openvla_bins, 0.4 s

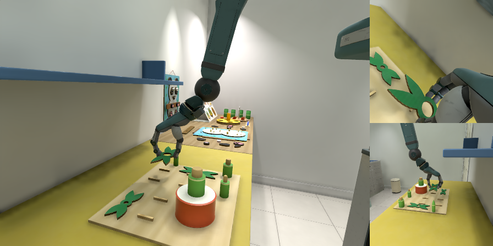R -57 97 633, -5 99 17, -98 -8 20, 38, tips 15 19 124, 22 72 125, 4 73 125. Camera 324, 4 -98 -19

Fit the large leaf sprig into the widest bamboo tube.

163 115 60 128 99 123 62 128 128 128 128 128 128 128 128 128
